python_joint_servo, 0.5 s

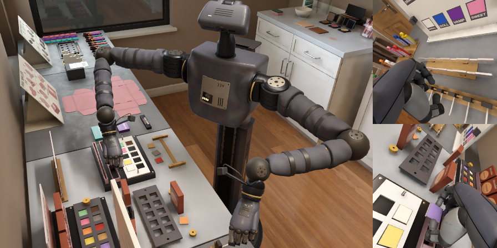R joints 93 75 -122 118 86 -28 -15, 430 -261 76, 1 0 -100, 59 81 0, 16, tips 17 26 106, 18 69 107, 6 45 65, -10 42 58, -22 41 52. L joints 79 70 -87 114 50 -65 64, 538 329 164, 0 0 -100, -99 -17 0, 10, tips 17 -29 106, 17 -65 108, 6 -44 74, -10 -40 66, -22 -39 59. Torso joints 715. Base. Camera 1162 559 1019, -69 -46 -56, -56 83 1
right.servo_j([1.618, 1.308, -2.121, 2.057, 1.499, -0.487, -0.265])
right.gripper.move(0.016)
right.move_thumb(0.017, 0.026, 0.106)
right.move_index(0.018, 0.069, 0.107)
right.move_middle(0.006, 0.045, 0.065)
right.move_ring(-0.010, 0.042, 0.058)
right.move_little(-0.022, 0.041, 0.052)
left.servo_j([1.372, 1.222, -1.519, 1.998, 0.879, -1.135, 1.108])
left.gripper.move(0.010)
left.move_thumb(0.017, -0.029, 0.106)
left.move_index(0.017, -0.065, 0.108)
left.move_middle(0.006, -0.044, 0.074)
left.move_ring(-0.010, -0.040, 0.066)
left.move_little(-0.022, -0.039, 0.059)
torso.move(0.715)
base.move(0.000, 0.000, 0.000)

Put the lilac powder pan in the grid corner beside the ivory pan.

right.servo_j([1.450, 1.345, -2.157, 2.256, 0.979, -0.428, 0.110])
right.gripper.move(0.001)
right.move_thumb(0.018, 0.029, 0.106)
right.move_index(0.018, 0.065, 0.106)
right.move_ring(-0.010, 0.041, 0.058)
right.move_little(-0.021, 0.040, 0.053)
left.servo_j([1.363, 1.218, -1.525, 1.993, 0.867, -1.126, 1.115])
left.move_index(0.017, -0.064, 0.108)
left.move_little(-0.021, -0.039, 0.059)
torso.move(0.720)
